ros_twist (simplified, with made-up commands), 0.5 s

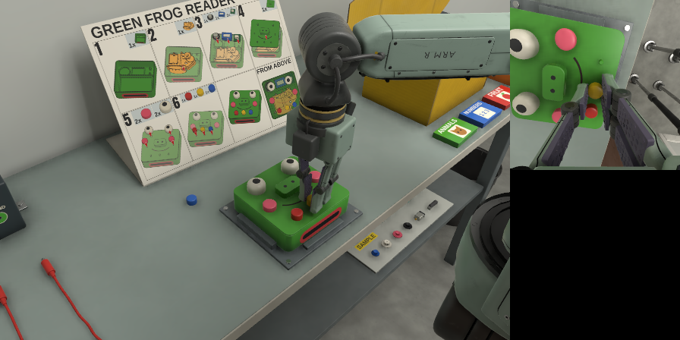R 543 -20 78, 0 0 -100, -95 -30 0, 17. Camera 162 342 555, 64 -42 -64, -56 -83 -1

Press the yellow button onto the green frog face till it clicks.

twist: {linear: {x: -0.001, y: 0.000, z: -0.025}, angular: {x: 0.00, y: 0.00, z: 0.00}}
gripper: {position: 0.008}
